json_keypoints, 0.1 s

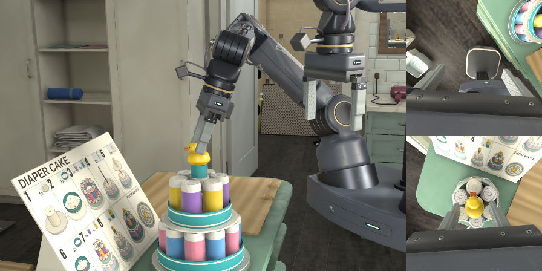R 542 -121 283, 32 -12 -94, -36 -93 0, 55. L 416 162 375, 0 0 -100, 0 -100 0, 110. Base. Camera 1102 884 576, -48 -85 -23, -87 50 -2
{"right": {"points": [503.6, -106.2, 395.4, 555.7, -85.6, 282.8, 529.0, -155.7, 282.6]}, "left": {"points": [416.0, 161.9, 495.1, 415.8, 96.9, 375.1, 415.8, 226.9, 375.1]}, "base": [0.0, 0.0, 0.000]}

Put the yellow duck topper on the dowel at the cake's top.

{"right": {"points": [494.5, -107.4, 434.5, 546.8, -86.9, 322.0, 520.1, -157.0, 321.9]}, "left": {"points": [416.3, 162.0, 495.1, 416.0, 96.9, 375.1, 415.9, 226.9, 375.0]}}
